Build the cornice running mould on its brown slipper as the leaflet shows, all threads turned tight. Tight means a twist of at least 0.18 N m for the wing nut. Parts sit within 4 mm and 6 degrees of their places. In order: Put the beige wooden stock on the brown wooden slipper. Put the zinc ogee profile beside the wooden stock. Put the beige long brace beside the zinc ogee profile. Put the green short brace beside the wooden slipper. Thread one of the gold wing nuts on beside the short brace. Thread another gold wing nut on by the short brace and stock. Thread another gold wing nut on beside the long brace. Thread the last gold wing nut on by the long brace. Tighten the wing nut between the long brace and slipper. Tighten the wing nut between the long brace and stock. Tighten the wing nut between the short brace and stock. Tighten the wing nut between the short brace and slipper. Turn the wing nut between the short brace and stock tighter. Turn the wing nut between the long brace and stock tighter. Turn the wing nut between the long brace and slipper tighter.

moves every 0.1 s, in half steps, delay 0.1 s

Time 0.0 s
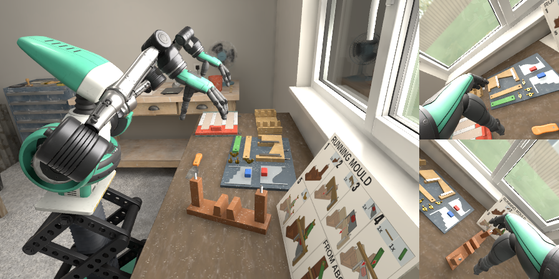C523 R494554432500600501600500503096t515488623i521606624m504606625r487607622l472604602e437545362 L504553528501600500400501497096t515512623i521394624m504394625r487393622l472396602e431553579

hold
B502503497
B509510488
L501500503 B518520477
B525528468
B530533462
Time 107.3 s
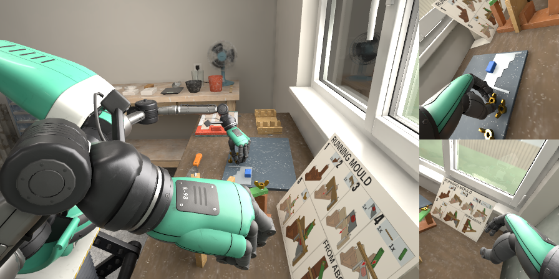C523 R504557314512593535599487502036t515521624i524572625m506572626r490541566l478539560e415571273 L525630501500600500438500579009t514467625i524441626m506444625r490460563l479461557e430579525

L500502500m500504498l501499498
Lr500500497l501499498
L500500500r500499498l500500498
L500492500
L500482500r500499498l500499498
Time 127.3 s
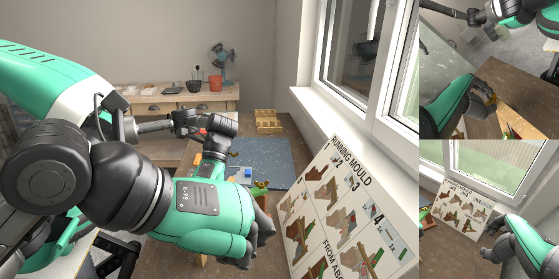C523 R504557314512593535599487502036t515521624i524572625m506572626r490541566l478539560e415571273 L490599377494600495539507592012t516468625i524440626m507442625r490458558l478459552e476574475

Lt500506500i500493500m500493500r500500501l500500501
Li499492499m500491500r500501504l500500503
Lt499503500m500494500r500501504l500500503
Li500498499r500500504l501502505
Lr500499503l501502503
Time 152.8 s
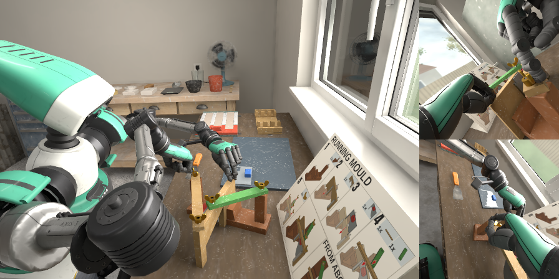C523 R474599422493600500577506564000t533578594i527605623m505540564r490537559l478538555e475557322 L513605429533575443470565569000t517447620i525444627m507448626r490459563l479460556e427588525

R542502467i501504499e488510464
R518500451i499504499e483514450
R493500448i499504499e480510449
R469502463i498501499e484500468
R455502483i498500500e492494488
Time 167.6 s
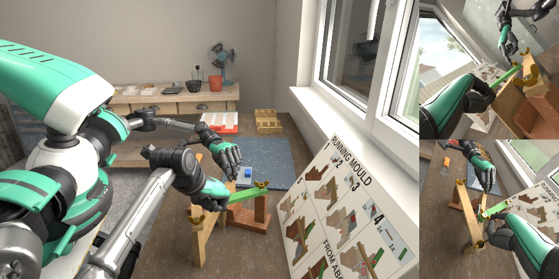C523 R493599376491600502568505573000t533578594i529613620m505540564r490537559l478538555e448573284 L513605429533575443470565569000t517447620i525444627m507447626r490459563l479460556e427588525

R458502524i499497501
R480502544i501496501
R502502552i502496501e547490533
R528502544i503499500e545492532
R548500525i503502500e534498527
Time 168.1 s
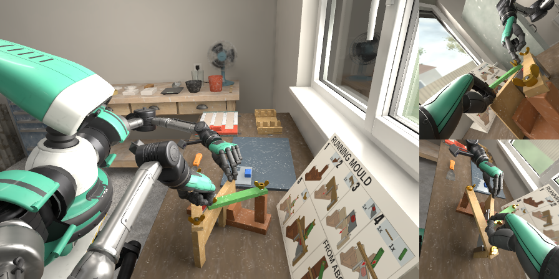C523 R487599384490599502568506573000t533578594i527605623m505540564r490537559l478538555e451572286 L513605429533575443470565569000t517447620i525444627m507448626r490459563l479460556e427588525

R553500496e513504510
R547502471i501504499e489502490
R524502454i499503499e470506475
R498502448i498502499
R472502461
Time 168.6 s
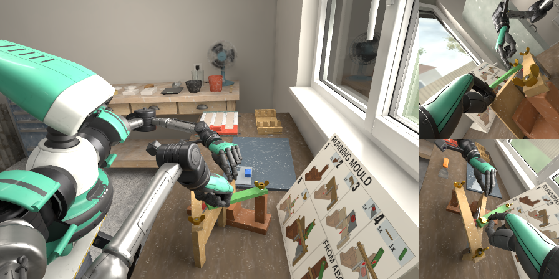C523 R496599379490599502568505573000t533578594i531612621m505540564r490537559l478538555e452572287 L513605429533575443470566569000t517447620i525444627m507447626r490459563l479460556e427588525

R456502480i498499500
R454502509
R461500531i499497501
R484500548i501496501
R509502551i502497501
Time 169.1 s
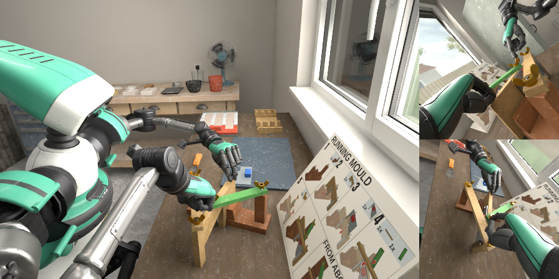C523 R486599381491600502569505573000t533578594i526609622m505540564r490537559l478538555e448572284 L513605429533575443470565569000t517447620i525444627m507448626r490459563l479460556e427588525

R535502538i503500500
R551502517i502501499
R552502489i502503499
R540502466i500504499
R517500453e464498472
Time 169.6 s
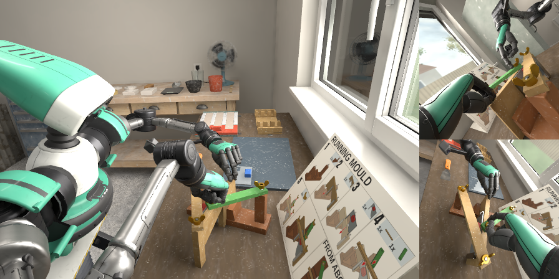C523 R494600384490599502568506573000t533578594i531607622m505540564r490537559l478538555e455573289 L513605429533575443470565569000t517447620i525443627m507447626r490459563l479460556e427588525

R492502450i498503499
R468502465i498501500
R454502485
R462500506i499498501
R479500517i500497501
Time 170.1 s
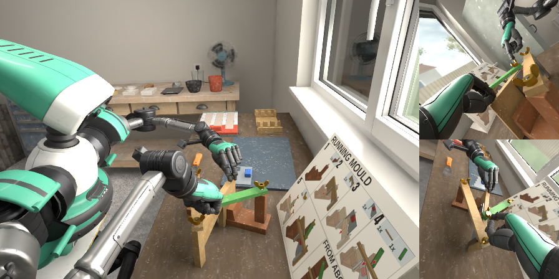C523 R489600376491600502568505573000t533578594i528614620m505540564r490537559l478538555e445573282 L513605429533575443470565569000t517447620i525444627m507447626r490459563l479460556e427588525

R491500514i501496501
R499502506i502497501
R505502498
R511500494i503498501
R517486497i503498501
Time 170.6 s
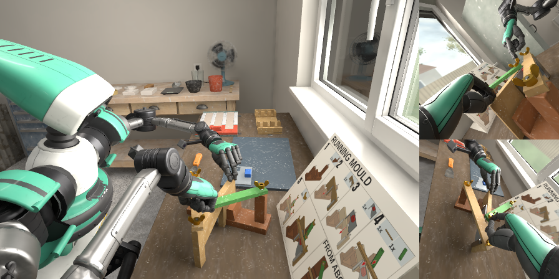C523 R487600377490600502568505573000t533578594i527610621m505540564r490537559l478538555e446572282 L513605429533575443470565569000t517447620i525444627m507447626r490459563l479460556e427588525

R520472505i501500500
R517464517
R513466524
R508478517i500501500
hold
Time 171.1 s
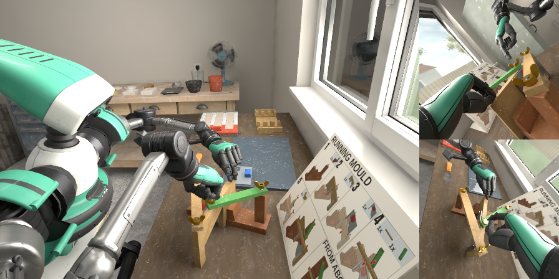C523 R491592381490599502568505573000t533578594i529610621m505540564r490537559l478538555e451570287 L513605429533575443470565569000t517447620i525444627m507447626r490459563l479460556e427588525

hold
hold
R517494506500502500500
R536486512
R556486522499504497500
R572492529498508495500e541486539
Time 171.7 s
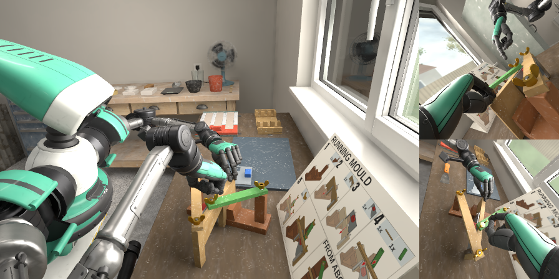C523 R494590382490599502569505572000t533578594i529610622m505540564r490537559l478538555e454569289 L513605429533575443470565569000t517447620i525444627m507447626r490459563l479460556e427588525

R583496534496510494500e546484548
R587502536498508495500e546490552
R584506537498508495500e541494550
R577510534498508495500
R563512527498508495500
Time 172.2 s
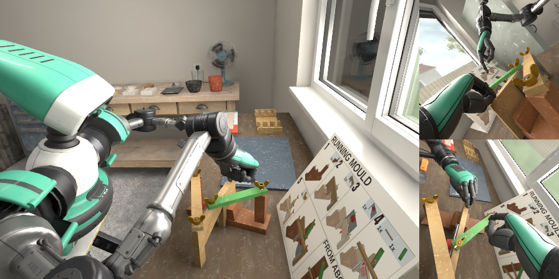C523 R514589390494600500574505567000t533578594i529610622m505540564r490537559l478538555e466567301 L513605429533575443470565569000t517447620i525444627m507447626r490459563l479460556e427588525

R546516519
R526512510
R509506504501502498500
hold
hold
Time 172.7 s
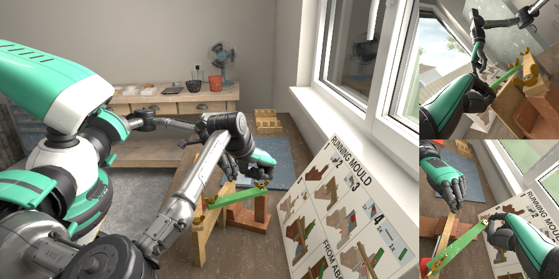C523 R524592394496600500577504564000t533578594i529610622m505540564r490537559l478538555e470567307 L513605429533575443470565569000t517447620i525444627m507447626r490459563l479460556e427588525

R495510487
R488522474
R489530475
R492532488
R492522503500498500500
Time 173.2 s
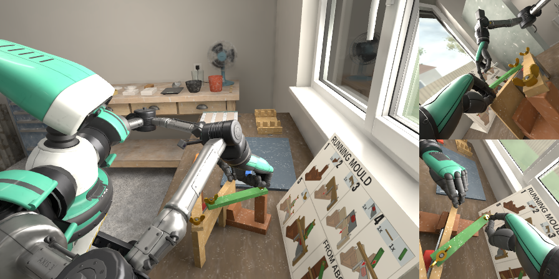C523 R522595391496600500577503564000t533578594i529610622m505540564r490537559l478538555e467569303 L513605428533575443470565569000t517447620i525444627m507448626r490459563l479460556e427588525

R491510515
R492504532500500500500
R498502543
R520502542
R542502528
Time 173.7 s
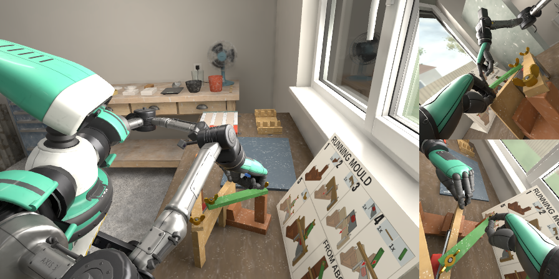C523 R519598396497600500577503564000t533578594i528608622m505540564r490537559l478538555e469570305 L513605428533575443470565569000t517447620i525444627m507448626r490459563l479460556e427588525

R552502502i501503499
R549502476i500503498
R529502456i499503498
R504502449i499503498
R476502456i498501500
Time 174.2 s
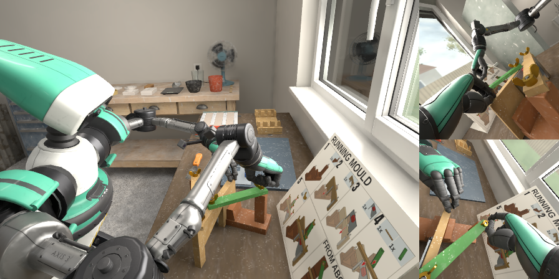C523 R529598395496600500576503565000t533578594i530610621m505540564r490537559l478538555e471570308 L513605429533575443470566569000t517447620i525443627m507447626r490459563l479460556e427588525

R459500474i498500500
R453500502i499500500
R459502527i500498501
R479502545e514488522
R504502553
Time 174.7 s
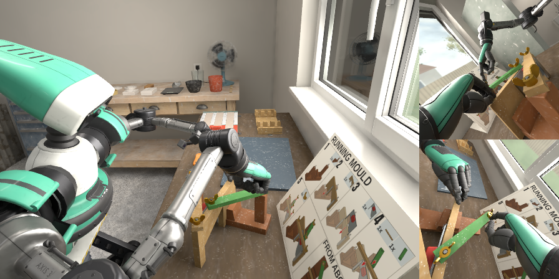C523 R519599392497600500577502564000t533578594i526613620m505540564r490537559l478538555e468570303 L513605428533575443470565569000t517447620i525444627m507448626r490459563l479460556e427588525

R531502543i503498501
R549502523i503500500
R554502494
R545502470i501503499
R522502453i499503499
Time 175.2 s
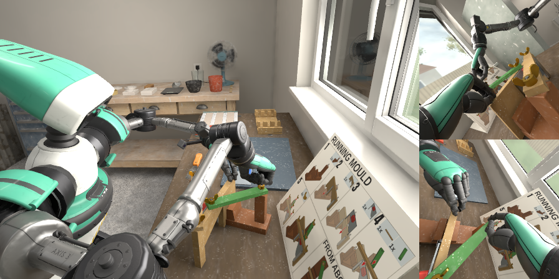C523 R526599399496600500576503565000t533578594i530607622m505540564r490537559l478538555e472569310 L513605429533575443470565569000t517447620i525443627m507447626r490459563l479460556e427588525

R498502448
R472502461i497500500
R456502482i498498501
R454502509
R462502533i500496502
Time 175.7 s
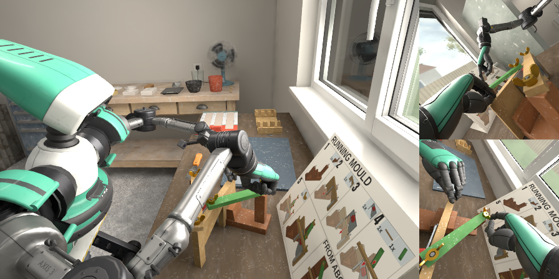C523 R524599389497600500577502564000t533578594i528613620m505540564r490537559l478538555e467571302 L513605428533575443470565569000t517447620i525444627m507447626r490459563l479460556e427588525

R486502549
R509502551i502497501
R536502537i503500500
R550502516i502501499
R550502488
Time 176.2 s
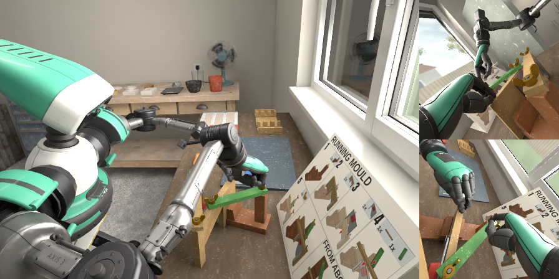C523 R523599399496600500576503564000t533578594i529605623m505540564r490537559l478538555e472570310 L513605429533575443470565569000t517447620i525444627m507447626r490459563l479460556e427588525

R541502464i500504499
R516500450i499505498
R491502449i498504499
R466502464
R453502487e478494468
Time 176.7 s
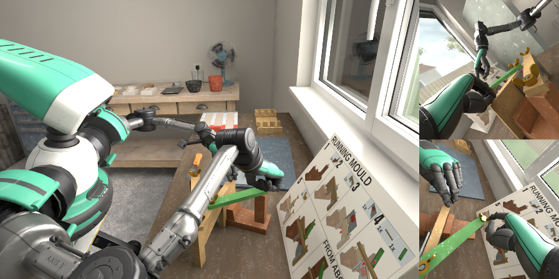C523 R528599391497600500576503565000t533578594i530612620m505540564r490537559l478538555e469571305 L513605428533575443470565569000t517447620i525443627m507447626r490459563l479460556e427588525

R455502516
R469502538i500496501
R494502550i501496501
R518502550i502497501
R540500532i503500500
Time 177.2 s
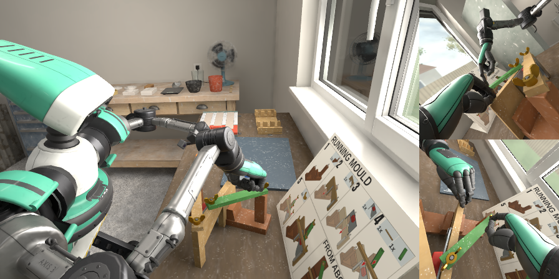C523 R519599395497600500577503564000t533578594i526609622m505540564r490537559l478538555e469570304 L513605428533575443470565569000t517447620i525444627m507448626r490459563l479460556e427588525

R553502509
R549502481i502504498
R535502459i500505498
R508502449
R483502452i498501500
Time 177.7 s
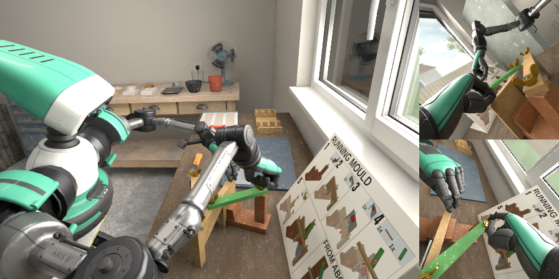C523 R529599396496600500576503565000t533578594i531610621m505540564r490537559l478538555e471570309 L513605429533575443470566569000t517447620i525443627m507447626r490459563l479460556e427588525

R463502472i498500500
R454502494i498499501
R464502512
R479500521
R494500517i501496502
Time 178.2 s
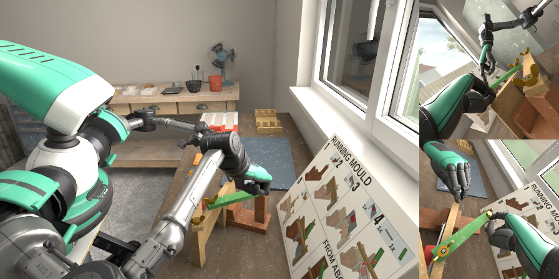C523 R521599390497600500577502564000t533578594i528614620m505540564r490537559l478538555e466571301 L513605428533575443470565569000t517447620i525443627m507447626r490459563l479460556e427588525

Ri502496502
R505502498
R511500492
R516486494i503499500
R521472503i501500499
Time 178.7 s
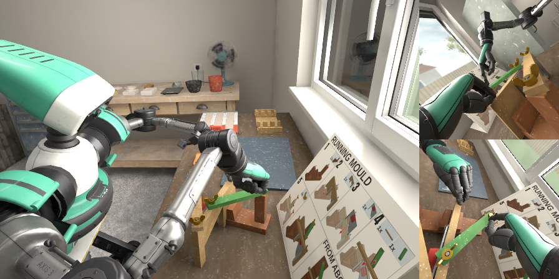C523 R520599391497600500577503564000t533578594i528609622m505540564r490537559l478538555e467571302 L513605428533575443470565569000t517447620i525443627m507447626r490459563l479460556e427588525

R519464516i500501499
R517466521
R510480516
hold
hold
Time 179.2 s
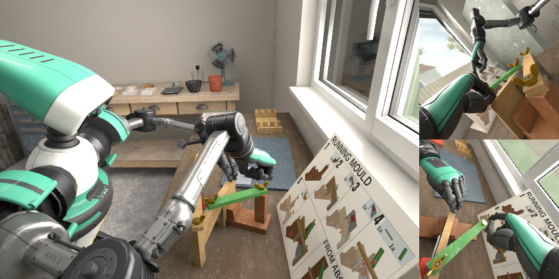C523 R524592394496600500576503564000t533578594i529610621m505540564r490537559l478538555e470568307 L513605429533575443470565569000t517447620i525443627m507447626r490459563l479460556e427588525

hold
Rt500498502i499500500
Rt499485515i496499501m500500502
Rt493454531i492497502m500501505r500501501l500500501
R503500499t488430528i489496502m501502507r500501503l501500502
Rt486428514i491496502m501501506r500502506
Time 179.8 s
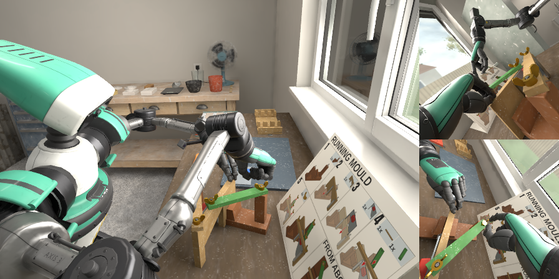C523 R524592394497600500576503564000t532563611i525609622m505541566r490538559l478538555e470568307 L513605428533575443470565569000t517447620i525443627m507447626r490459563l479460556e427588525

Rt488456501m501502505l501501503
Rt493476496i498499500m500502504l500501503
Rt496489497
Rr500501501 Lt498505502i498507498
Li498508498
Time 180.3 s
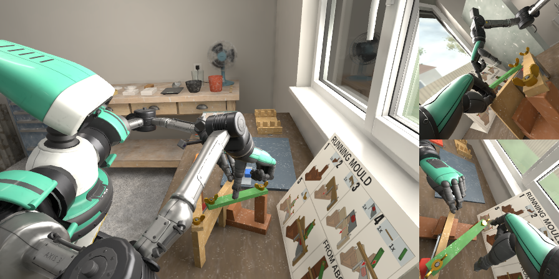C523 R524591394497600500576503564067t516491624i516603625m506544574r490540565l478539559e470568307 L513605428533575443470565569000t517447620i525443627m507447626r490459563l479460556e427588525

R502502501
R506500505500498500500t500505501i500495500
R511496514501496498500t500511501i500490500
R519494525501492498500t500512501i500491500
R526494534502488496500t500513500
